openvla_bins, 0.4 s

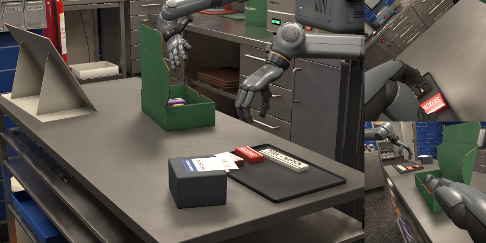R 37 -209 2145, 59 81 -4, -30 17 -94, 28, tips 58 103 74, 33 142 97, 6 153 101, -21 141 102. L 191 -20 1568, 4 95 31, 88 -18 44, 40, tips 17 -21 123, 26 -75 125, 6 -79 124, -16 -81 121. Base. Camera 1404, -1 -95 -30

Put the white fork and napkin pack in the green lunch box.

128 128 128 128 128 128 72 128 128 128 128 128 128 128 128 128 128 128 128 178 147 80 125 113 127 135 128 135 129 128 124 128 128 126 128 128 128 128 128 128 128
